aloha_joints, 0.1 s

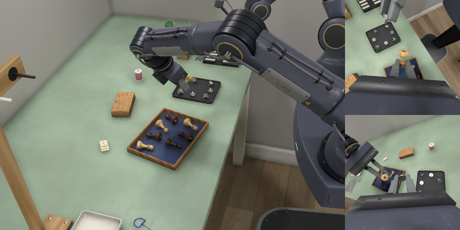R joints 28 15 17 134 -28 -17 13, 469 -216 992, 75 26 -61, 7 -94 -32, 19. L joints -23 68 1 52 11 78 69, 516 -112 947, -36 -37 -85, -72 70 0, 16. Torso joints 538. Camera 350 897 1670, 15 -76 -63, -99 -15 -5
[-0.406, 1.191, 0.015, 0.906, 0.188, 1.369, 1.212, 0.14, 0.494, 0.255, 0.299, 2.342, -0.497, -0.300, 0.219, 0.17, 0.538]

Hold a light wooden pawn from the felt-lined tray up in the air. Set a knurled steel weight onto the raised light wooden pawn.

[-0.402, 1.191, 0.021, 0.907, 0.206, 1.363, 1.232, 0.00, 0.657, 0.244, 0.463, 2.301, -0.953, -0.216, 0.235, 0.00, 0.538]
